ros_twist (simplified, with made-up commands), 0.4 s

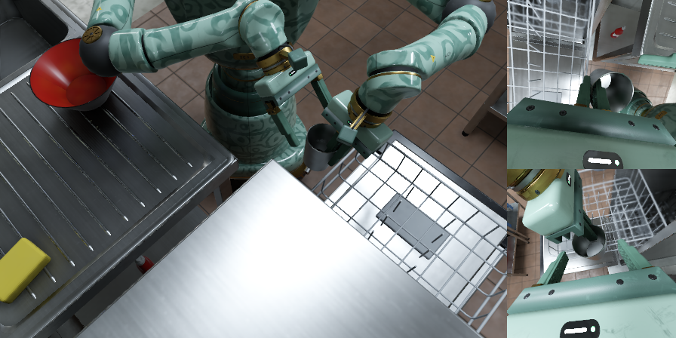R 522 140 171, 56 48 -68, 70 -71 7, 92. L 568 178 132, 14 -33 -93, -77 -64 10, 7. Camera 952 50 833, -45 -2 -89, 0 100 -3

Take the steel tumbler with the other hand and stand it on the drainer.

right_twist: {linear: {x: 0.049, y: 0.050, z: -0.053}, angular: {x: -0.09, y: -0.06, z: 0.00}}
right_gripper: {position: 0.088}
left_twist: {linear: {x: 0.000, y: 0.000, z: 0.000}, angular: {x: 0.00, y: 0.00, z: 0.00}}
left_gripper: {position: 0.000}
